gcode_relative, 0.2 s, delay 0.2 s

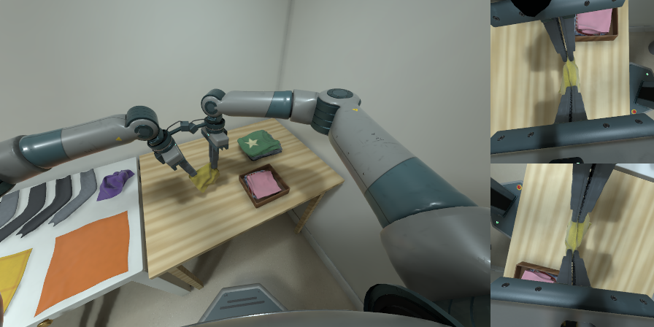R 607 71 167, -8 15 -99, 89 46 0, 3. L 566 150 176, 13 -25 -96, -88 -47 0, 2. Base. Camera 136 -7 664, 68 -8 -73, -11 -99 0

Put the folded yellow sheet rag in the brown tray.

T1 G91 G1 X-1.3 Y-25.0 Z7.6 A0.1 B0.4 C-1.4 S2.8
T2 G91 G1 X-0.2 Y-25.6 Z7.8 A0.0 B0.1 C-1.3 S3.0
